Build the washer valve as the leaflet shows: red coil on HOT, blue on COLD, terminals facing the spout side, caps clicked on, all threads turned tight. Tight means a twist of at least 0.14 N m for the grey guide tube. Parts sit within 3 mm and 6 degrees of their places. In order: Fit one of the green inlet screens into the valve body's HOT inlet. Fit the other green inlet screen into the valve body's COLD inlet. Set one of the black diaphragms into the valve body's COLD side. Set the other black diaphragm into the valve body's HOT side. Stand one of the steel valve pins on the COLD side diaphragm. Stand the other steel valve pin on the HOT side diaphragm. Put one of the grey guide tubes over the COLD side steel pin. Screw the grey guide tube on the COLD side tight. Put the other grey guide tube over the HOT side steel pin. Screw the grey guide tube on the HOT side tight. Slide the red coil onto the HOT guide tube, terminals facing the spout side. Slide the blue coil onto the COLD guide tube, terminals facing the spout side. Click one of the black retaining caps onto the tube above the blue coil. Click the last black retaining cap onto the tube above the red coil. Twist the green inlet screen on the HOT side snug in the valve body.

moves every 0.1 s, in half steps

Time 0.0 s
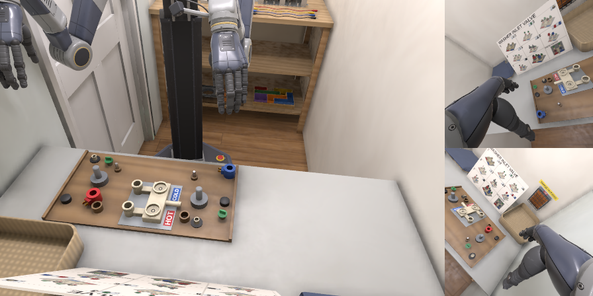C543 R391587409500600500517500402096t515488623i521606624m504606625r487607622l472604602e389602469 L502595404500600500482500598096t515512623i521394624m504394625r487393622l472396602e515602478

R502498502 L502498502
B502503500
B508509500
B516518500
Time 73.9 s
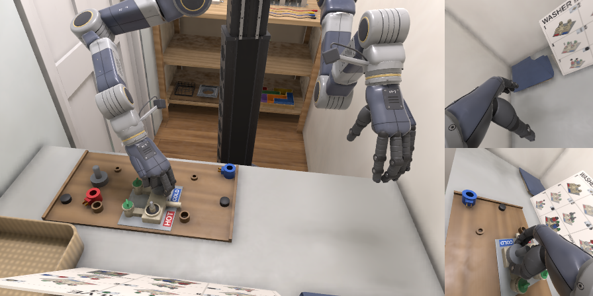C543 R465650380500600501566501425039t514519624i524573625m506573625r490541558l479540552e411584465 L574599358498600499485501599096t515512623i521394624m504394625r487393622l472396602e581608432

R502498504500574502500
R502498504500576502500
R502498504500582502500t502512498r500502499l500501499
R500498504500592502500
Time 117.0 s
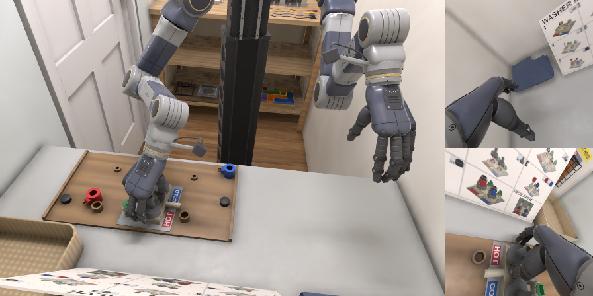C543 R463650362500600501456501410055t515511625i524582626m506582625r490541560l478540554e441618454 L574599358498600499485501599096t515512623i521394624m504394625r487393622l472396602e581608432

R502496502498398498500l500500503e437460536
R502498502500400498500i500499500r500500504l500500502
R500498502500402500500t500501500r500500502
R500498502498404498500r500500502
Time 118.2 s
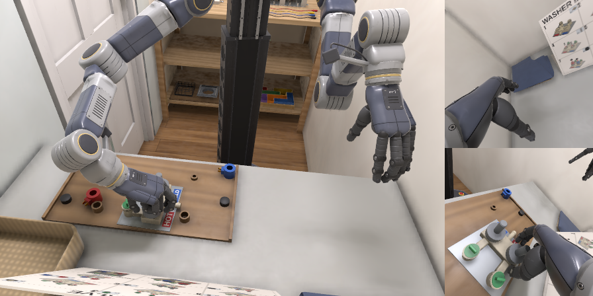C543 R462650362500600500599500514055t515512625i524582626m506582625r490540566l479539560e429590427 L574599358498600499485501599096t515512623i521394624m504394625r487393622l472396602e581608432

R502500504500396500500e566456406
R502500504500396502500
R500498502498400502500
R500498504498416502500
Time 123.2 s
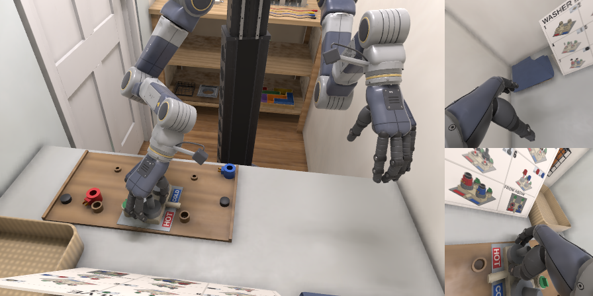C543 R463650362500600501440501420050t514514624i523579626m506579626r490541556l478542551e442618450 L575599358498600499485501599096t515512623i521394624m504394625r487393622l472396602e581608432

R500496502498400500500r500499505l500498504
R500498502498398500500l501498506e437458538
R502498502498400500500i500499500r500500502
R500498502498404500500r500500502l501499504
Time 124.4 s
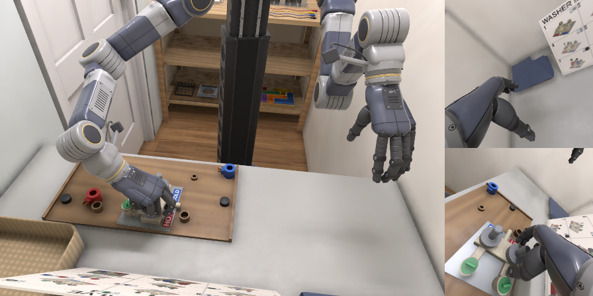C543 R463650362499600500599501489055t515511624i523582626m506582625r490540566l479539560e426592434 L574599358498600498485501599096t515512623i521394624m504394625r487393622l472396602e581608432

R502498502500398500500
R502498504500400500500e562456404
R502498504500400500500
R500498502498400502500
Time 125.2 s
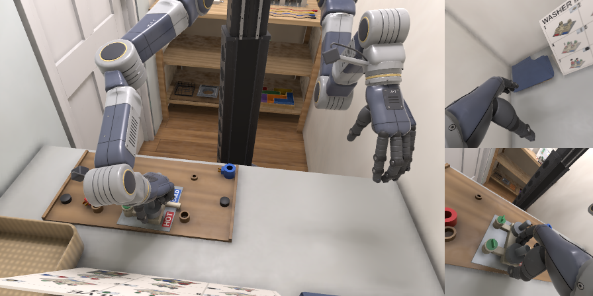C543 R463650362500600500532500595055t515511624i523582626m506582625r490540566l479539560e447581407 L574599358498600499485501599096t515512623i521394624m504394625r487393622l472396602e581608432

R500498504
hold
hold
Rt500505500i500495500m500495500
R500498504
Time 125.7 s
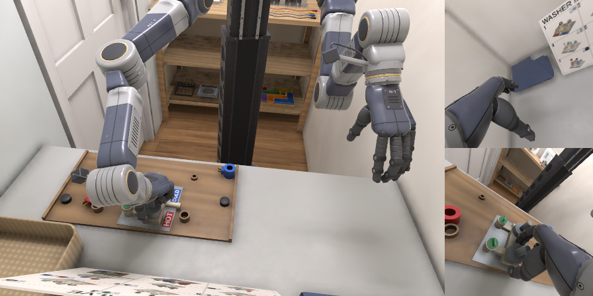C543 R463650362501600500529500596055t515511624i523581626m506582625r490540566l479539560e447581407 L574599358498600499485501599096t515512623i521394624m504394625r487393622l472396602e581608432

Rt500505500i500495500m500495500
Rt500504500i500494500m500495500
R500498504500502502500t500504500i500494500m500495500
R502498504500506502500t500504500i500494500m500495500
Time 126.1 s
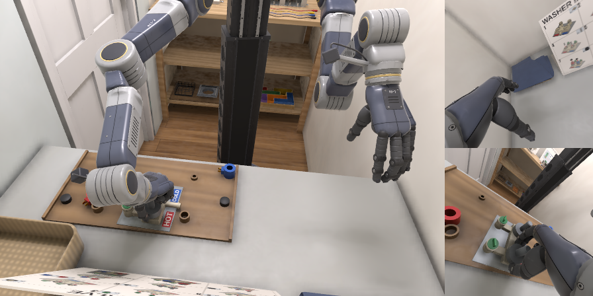C543 R462650362500600500530500595042t515517624i523574626m506575626r490540566l479539560e447581407 L574599358498600499485501599096t515512623i521394624m504394625r487393622l472396602e581608432

R502498504500518500500t500499500i500499500m500498500e496496502
R500498502498534500500t501505499i500496499m500498499
R500498502498560500500t501512498i499494498m500496498r500500497l500500498
R502498502500586500500t501515498i499491498m500493498l501500497
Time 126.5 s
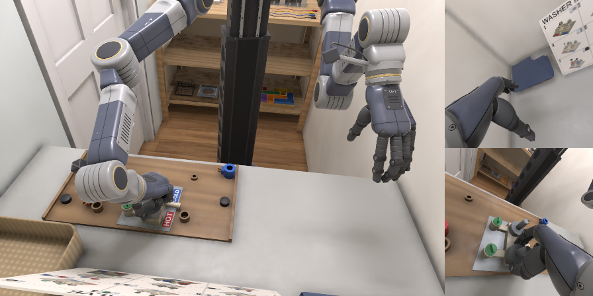C543 R462650362499600499554501584040t515518624i524573626m506573625r490540565l479539559e442582410 L574599358498600499485501599096t515512623i521394624m504394625r487393622l472396602e581608432

R502498502500598498500t501514498r500500497e439528557
R502498502500598498500i499491498m500493498r500500497l501501497
R500496502500598500500
R500496502500598500500t502514497r500500497l500500498e451538588
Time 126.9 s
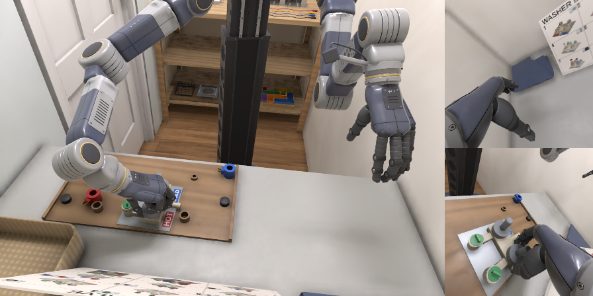C543 R462650362499600500596501526038t515519624i524572625m506573625r491540561l479540555e429589426 L574599358498600499485501599096t515512623i521394624m504394625r487393622l472396602e581608432

R500496502500600500500r500500497l500500498
R500496502500600500500
R500496502500598498500r499501498l500501498e479530586
R500496502500596500500
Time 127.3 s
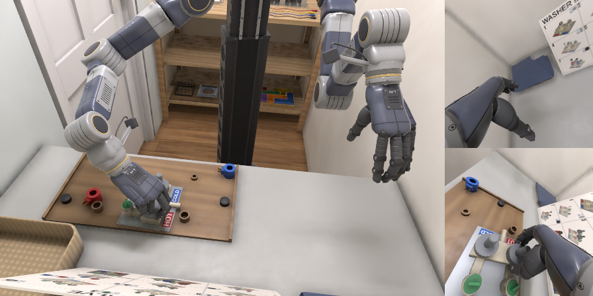C543 R462651362499600500589501454038t515519624i524572625m506573625r490540558l479540553e422597446 L574599358498600499485501599096t515512623i521394624m504394625r487393622l472396602e581608432

R502496502500594500500
R502496504500590500500t502514498r500501498l500501499
R502498504500586500500
R502500504500586500500
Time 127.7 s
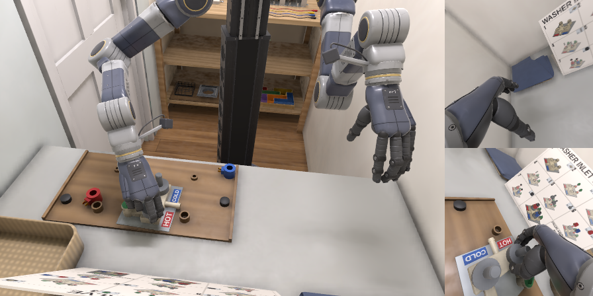C543 R462651362500600501540501408038t515519624i524572625m506573625r490542556l478541552e423602458 L574599358498600499485501599096t515512623i521394624m504394625r487393622l472396602e581608432

R502500504500586500500r500502499
R502500504500584500500
R502502504502580502500
R502502504502574502500e545532466
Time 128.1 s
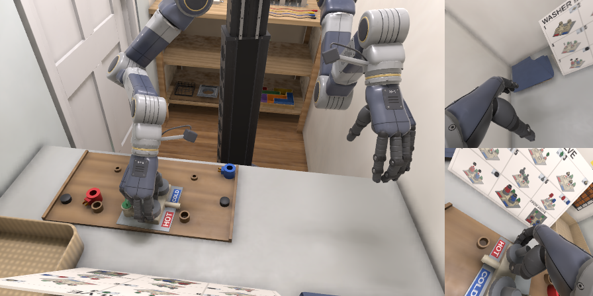C543 R462651362501600500479500402038t514519624i524572625m506573625r490543556l478541551e433613458 L574599358498600499485501599096t515512623i521394624m504394625r487393622l472396602e581608432

R502502504502568502500
R502502504502562502500
R503502506502554502500t505514497l500500499
R501502506502550502500e524502458
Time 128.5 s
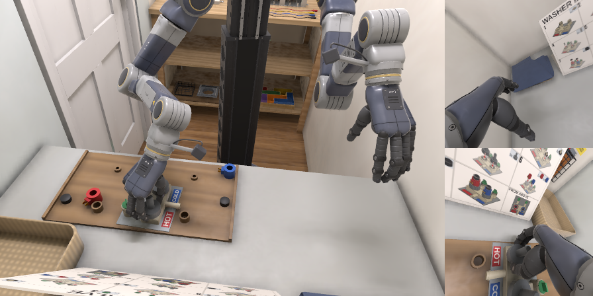C543 R462651362501600499438500422038t512519624i525572625m507574625r490543556l478542551e441617450 L574599358498600499485501599096t515512623i521394624m504394625r487393622l472396602e581608432

R501502506502546502500t508514498m500492498
R501502506502542502500
R503502506502530500500
hold
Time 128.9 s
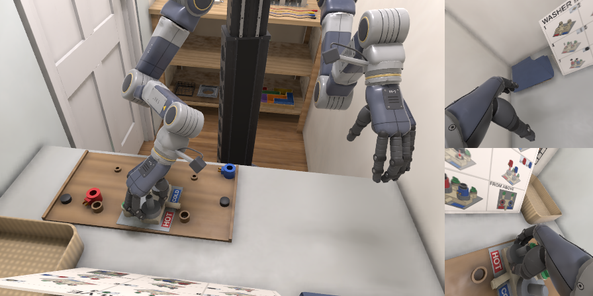C543 R462651362500600499418500443038t512520624i525572625m507573625r490543556l478541551e445617444 L574599358498600498485501599096t515512623i521394624m504394625r487393622l472396602e581608432

Rt510514497i497490498m499492498
hold
Rm499493498
Rt505506499i499495499m500497499
Rt500500501i501500500m501500500
R504502504502500500500t500498500i501502500m500502500
Rt500497500i500503500m500503500
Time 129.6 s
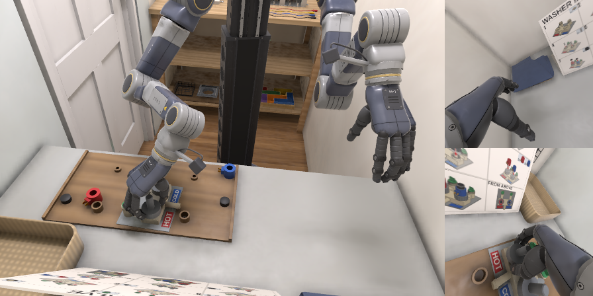C543 R462651362500600500417500444042t511518624i525575625m507575625r490543556l478541551e445617444 L574599358498600499485501599096t515512623i521394624m504394625r487393622l472396602e581608432

R502496504t500496500i500503500m500504500
R502488502t501496500i499505500m500504500r500498502l501499502
R496466502500504500500t502498500r500499504l500499503
R489442507500512500500t503499500i499502500m499501500r500498507l501498506
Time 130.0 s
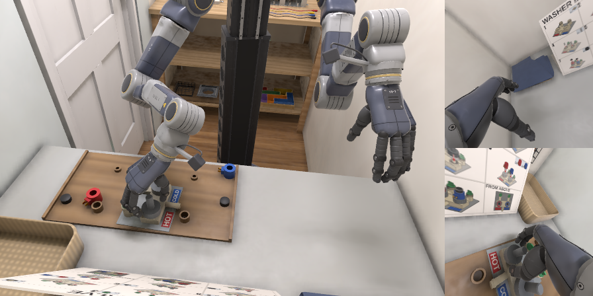C543 R462646362501600500416501446050t513514624i524580625m507580625r490542558l478540553e445617442 L574599358498600499485501599096t515512623i521394624m504394625r487393622l472396602e581608432

R469432513500522500500t502500500l500500504e483476471
R443436519502530500500r500500504l500500502
R422452525502532502500t501500500r500500502l500500502
R412472530500532502500r500500502
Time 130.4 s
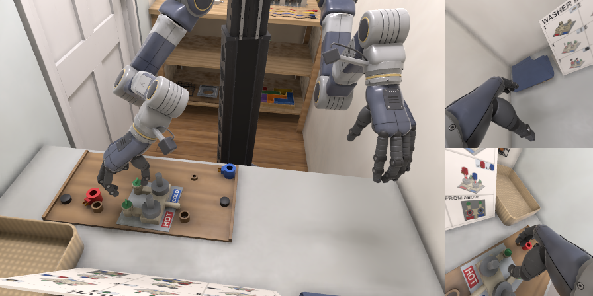C543 R448634366500600500406500465050t515514624i524580625m506580625r490541564l478540557e441613440 L574599358498600499485501599096t515512623i521394624m504394625r487393622l472396602e581608432

R406490530500534500500
R406504530500534500500r500500502l501500502e482498526
R414524527500532502500r500499501e486500527
R424542525500532502500r500499501
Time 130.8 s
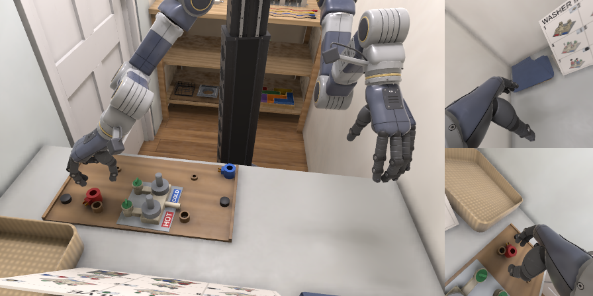C543 R428637372500600500401500490050t515514624i524580625m506580625r490540566l479540559e437613446 L574598358498600498485501599096t515512623i521394624m504394625r487393622l472396602e581608432

R447550519500528500500
R475544512500520500500
R492528505500510502500
R500512502500504502500
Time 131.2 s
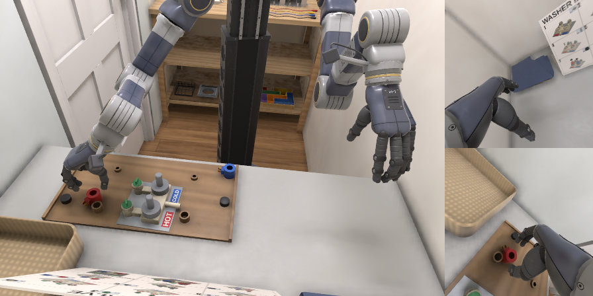C543 R423645374501600501400501502050t515514624i524580625m506580625r490540566l479540559e439615448 L574599358498600499485501599096t515512623i521394624m504394625r487393622l472396602e581608432

R502502502
hold
hold
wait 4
R500510504498502500500t500505500i500495500m500495500
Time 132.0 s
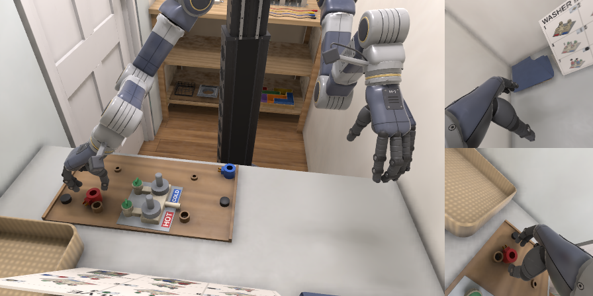C543 R423646374500600500400500503050t515514624i524579625m506579625r490540566l479540559e439616448 L574599358498600499485501599096t515512623i521394624m504394625r487393622l472396602e581608432

R498522504
R498528504t500505500i500495500m500495500
R498526504500502500500t500504500i500495500m500495500
R500520504t500504500i500495500m500495500
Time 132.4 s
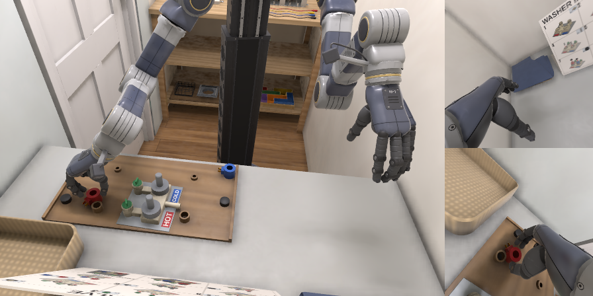C543 R422652374500600500400500505037t515520624i524572625m506572625r490540566l479540559e441617450 L574599358498600499485501599096t515512623i521394624m504394625r487393622l472396602e581608432

R502512502i500495500m500495500
Rt500504500i500495500m500495500
Ri500495500m500495500
Rt500499500i500497500m500495500
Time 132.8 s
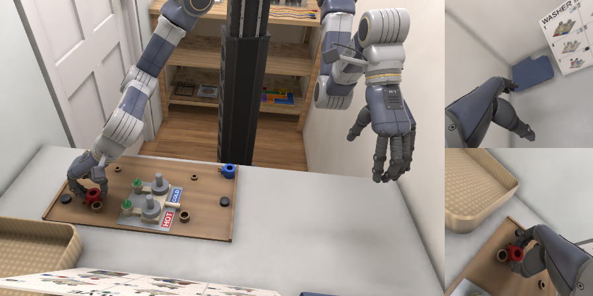C543 R422653374500600500400500505030t515522624i524568626m506567625r490540566l479540559e442618450 L574599358498600499485501599096t515512623i521394624m504394625r487393622l472396602e581608432

Rt500501500i500499500m500499500
Rt500507499i499497499m500498499r500500499l500500499
Rt501513497i499495498m500497498r500500497l500500497
R502492502t501515497i499494498m500495498
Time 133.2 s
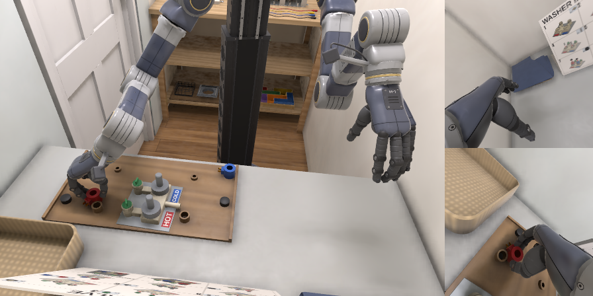C543 R422653374500600500400500504028t515523624i524567625m506566625r490540565l479540558e442618450 L574599358498600499485501599096t515512623i521394624m504394625r487393622l472396602e581608432

R502480502500496502500r500500497l501500497e490492499
R502458502500478502500t501510498r500500497e481490510
R506440501498456500500t501508498i500495499r500500497l501501498e476492524
R518428496498434500500t501509498r500500497l500500498e473490532
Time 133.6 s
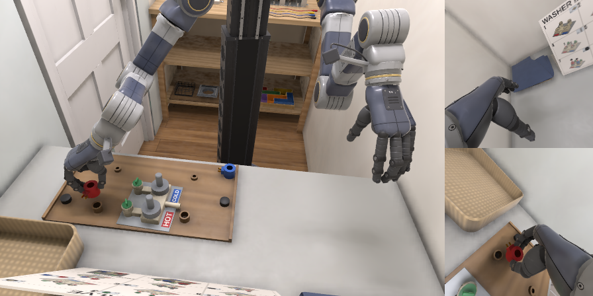C543 R423644374500600500402500481028t515523624i524566625m507566625r490540561l479540555e438616453 L574599358498600499485501599096t515512623i521394624m504394625r487393622l472396602e581608432

R532424493500418500500t501511498i499494499r500500497l500500498e471486535
R547434488500412500500t501512498m499494498l500500498e472484528
R561446483500410500500t502513498r500501498l500501498e474484522
R573464480500410500500e479486516
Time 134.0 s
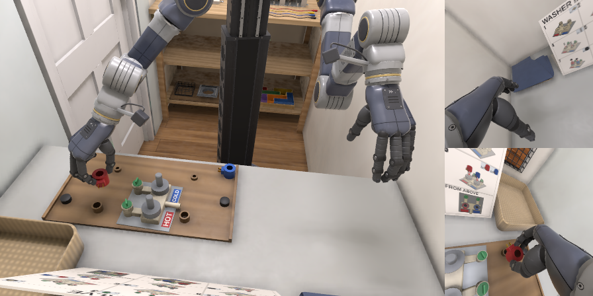C543 R434631370500600500434500425027t515524624i523567625m506566625r491540558l479541552e433613459 L574599358498600499485501599096t515512623i521394624m504394625r487393622l472396602e581608432

R577478479498412500500l500501499e481484510
R581490479498412498500i500493498r499501499e482484504
R580496477500412498500e481480492
R580500477500412498500e480476480
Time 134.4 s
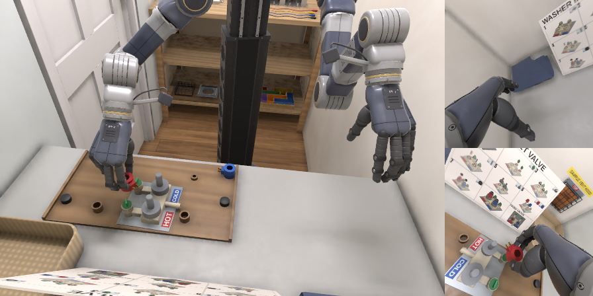C543 R451629365500600501495501400027t515524624i524566625m506566625r490541557l478541551e428609460 L574598358498600499485501599096t515512623i521394624m504394625r487393622l472396602e581608432

R574504478498414498500t501513497r500502499e481474471
R557504483498434498500
R537504491498458498500
R522504496500480500500
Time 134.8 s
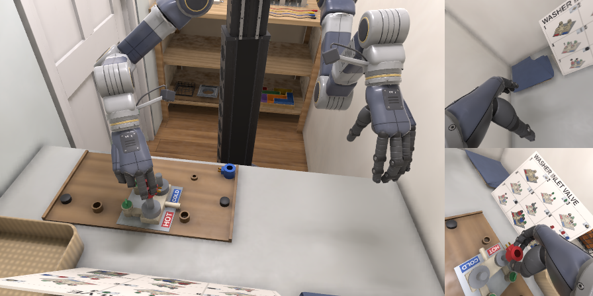C543 R462631362500600500537500407027t515524624i525566625m506566625r490543556l478541551e426605455 L574599358498600499485501599096t515512623i521394624m504394625r487393622l472396602e581608432

R508502499500492500500
hold
hold
hold
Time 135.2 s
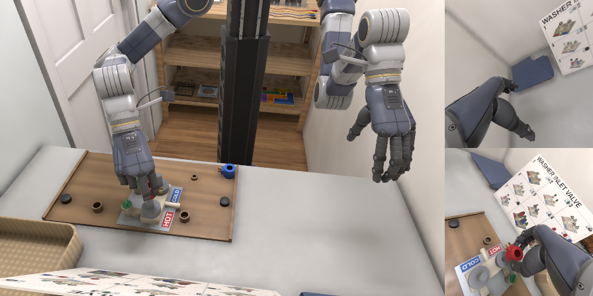C543 R462631362500600500539500408027t515524624i525566625m506566625r490543556l478541551e426605454 L574599358498600498485501599096t515512623i521394624m504394625r487393622l472396602e581608432

R502500502500510500500
R502504502502518502500
R502506502502514502500
R500508502
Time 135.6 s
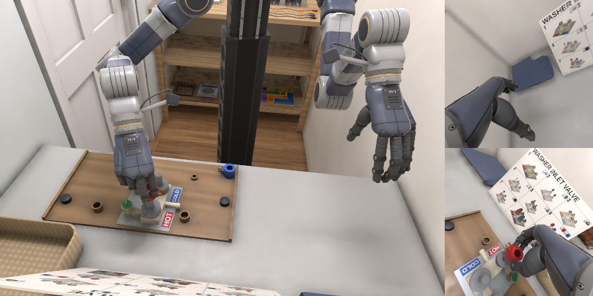C543 R462632361500600501531501405027t515524624i525566625m506566625r490543556l478541551e427606454 L574599358498600499485501599096t515512623i521394624m504394625r487393622l472396602e581608432

R500512502
R500518504
R502520504
R502520502
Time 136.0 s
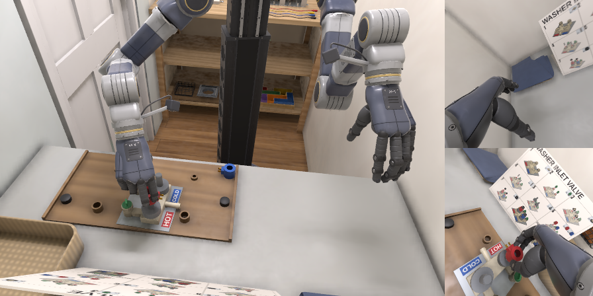C543 R462637362500600501531501405027t515524624i525566625m506566625r490543556l478541551e428608455 L574599358498600499485501599096t515512623i521394624m504394625r487393622l472396602e581608432

R502520502
R502520502
R502520502e503504506
R502520502
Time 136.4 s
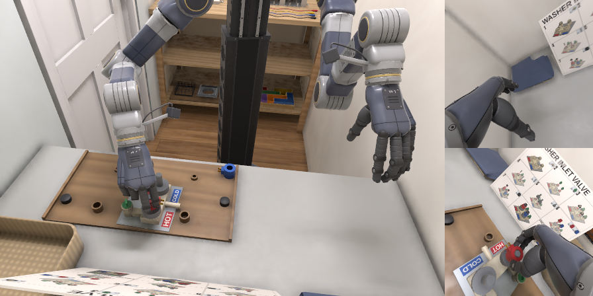C543 R462641362500600501531501405027t515524624i524566625m506566625r490543556l478541551e429610457 L574598358498600499485501599096t515512623i521394624m504394625r487393622l472396602e581608432

R502512502
R502504502
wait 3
Rt501507499i499497499m500497499
Rt501500500i500500501m500499500
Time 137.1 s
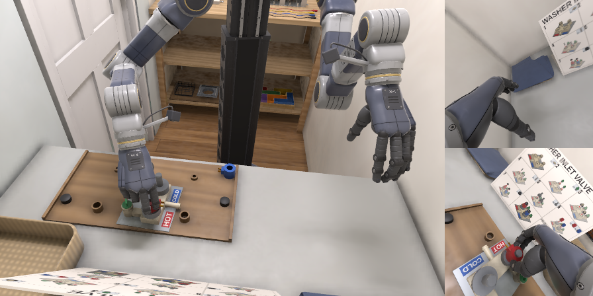C543 R462643362500600501531501405027t515524624i524566625m506566625r490543556l478541551e430610457 L574599358498600499485501599096t515512623i521394624m504394625r487393622l472396602e581608432

Rt500499500i500502500m500502500
Rt500498500i500503500m500503500
R502490504t500497500i500504500m500504500
R504480506500494500500t500493500i500509500m500509500r500499502l500499502
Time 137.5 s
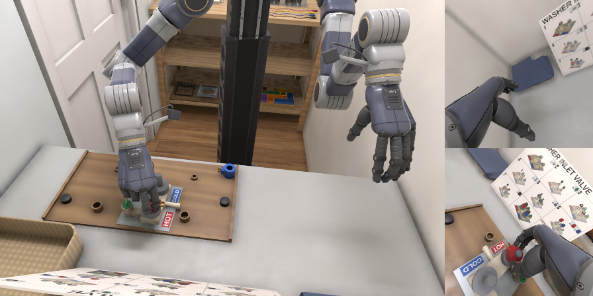C543 R463642362500600501531501405035t514520625i524570626m506570625r490543556l478541551e430610457 L574599358498600499485501599096t515512623i521394624m504394625r487393622l472396602e581608432

R517462517500474500500t500492500i500510500m500510500r500500504l500499504
R537448529498452500500t501495500r500499503l500499503
R558454547498430500500r500498506l501499505
R578472562500412500500i499501500r500498505e482474479
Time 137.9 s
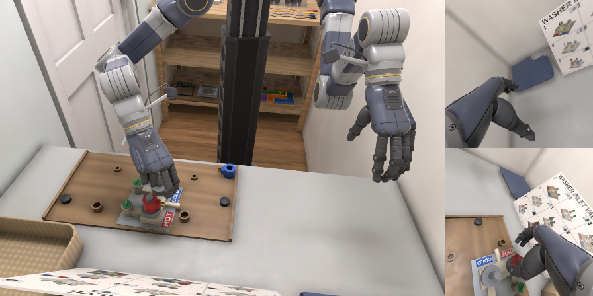C543 R472633369499600500567501426050t515514625i524579626m506579625r490541562l479540557e426606455 L574599358498600499485501599096t515512623i521394624m504394625r487393622l472396602e581608432

R586486569500404500500m501500500r500499505l501499504e489476471
R588494569500404500500r500500502l500500502e499482460
R588498569500404500500r500500502l500500501e508486447
R588500571502402498500r500500501e515486437
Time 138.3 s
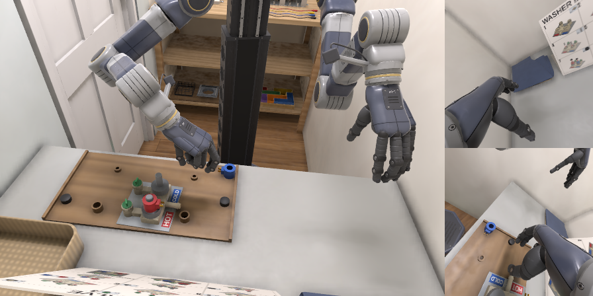C543 R491632384499600499599501489050t515514625i523579626m507579625r490540566l479539559e425601447 L574599358498600499485501599096t515512623i521394624m504394625r487393622l472396602e581608432

R586506571502402498500e524486428
R584516567500404500500e536488423
R580536561500404500500e547492422
R567552552502410500500e556496425
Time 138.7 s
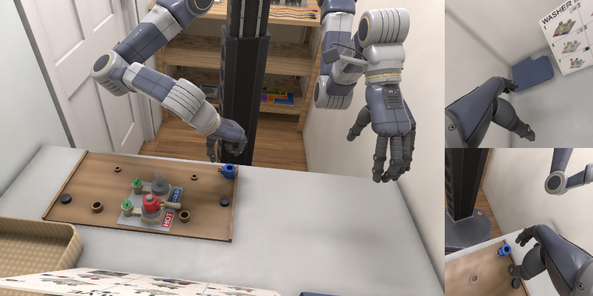C543 R508637397500600499581501558050t515514625i523579626m507579625r490540566l479539559e432599431 L574598358498600499485501599096t515512623i521394624m504394625r487393622l472396602e581608432

R541554535502430500500e548500446
R517544517500456498500e531502469
R505526508500478498500
R502510504500492500500
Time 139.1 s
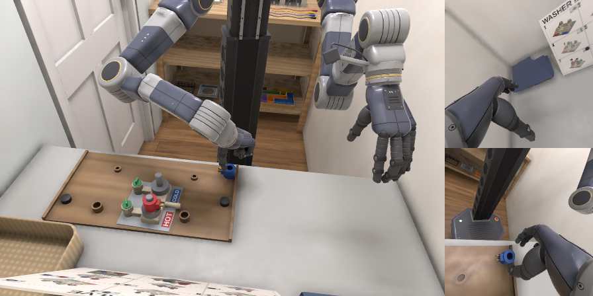C543 R512646400500600500561500579050t515514625i523579626m507579625r490540566l479539559e439599424 L574599358498600499485501599096t515512623i521394624m504394625r487393622l472396602e581608432

hold
hold
hold
R498512502500498500500t500505500i500495500m500495500
R496526502
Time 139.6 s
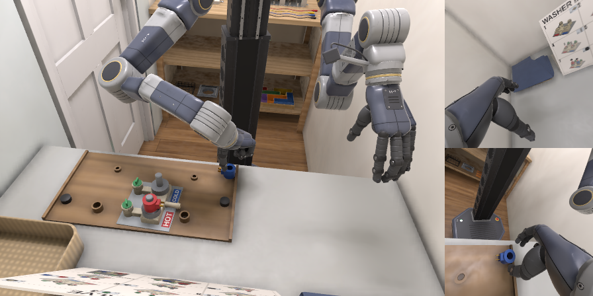C543 R512647400500600500560500580048t515515625i523578626m507578625r490540566l479539559e440599424 L575599358498600499485501599096t515512623i521394624m504394625r487393622l472396602e581608432

R496530504498498500500t500505500i500495500m500495500
R496528504t500505500i500494500m500495500
R498520502t500504500i500494500m500495500
R500512502t500504500i500494500m500495500
